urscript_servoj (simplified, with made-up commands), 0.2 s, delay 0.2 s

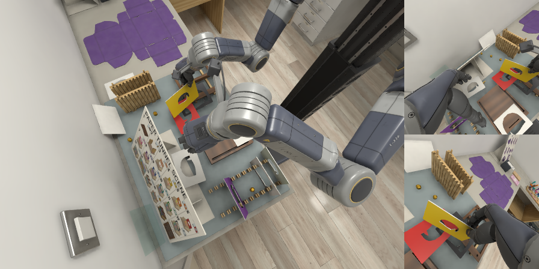R joints -14 31 5 94 -32 -115 65, 493 -210 168, -4 18 -98, 31 -93 -19, 0, tips 15 42 124, 24 53 125, 8 53 125, -10 42 56, -22 41 51. L joints 18 75 -51 75 62 -98 37, 552 48 326, -34 -18 -92, -93 22 30, 96, tips 15 12 123, 21 -106 124, 4 -106 125, -13 -107 122, -28 -104 102. Torso joints 655. Base. Camera 640 211 813, -14 -30 -94, -89 46 -1
right: servoj([-0.2385, 0.5410, 0.0919, 1.6321, -0.5534, -2.0031, 1.1357])
right: rq_move(255)
right: set_thumb([0.015, 0.042, 0.124])
right: set_index([0.024, 0.053, 0.125])
right: set_middle([0.008, 0.053, 0.125])
right: set_ring([-0.010, 0.042, 0.056])
right: set_little([-0.022, 0.041, 0.051])
left: servoj([0.3112, 1.3068, -0.8912, 1.3144, 1.0789, -1.7075, 0.6526])
left: rq_move(0)
left: set_thumb([0.015, 0.012, 0.123])
left: set_index([0.021, -0.106, 0.124])
left: set_middle([0.004, -0.106, 0.125])
left: set_ring([-0.013, -0.107, 0.122])
left: set_little([-0.028, -0.104, 0.102])
set_torso([0.655])
set_base([0.000, 0.000, 0.0000])

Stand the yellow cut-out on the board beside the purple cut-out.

right: servoj([-0.8120, 0.4006, 0.4233, 1.8831, -0.7027, -2.0143, 1.0114])
right: set_thumb([0.018, 0.064, 0.113])
right: set_index([0.021, 0.042, 0.120])
right: set_middle([0.006, 0.042, 0.119])
right: set_ring([-0.010, 0.044, 0.055])
right: set_little([-0.022, 0.042, 0.051])
left: servoj([0.3071, 1.3084, -0.8911, 1.3083, 1.0784, -1.7056, 0.6537])
set_base([0.000, 0.000, -0.0002])
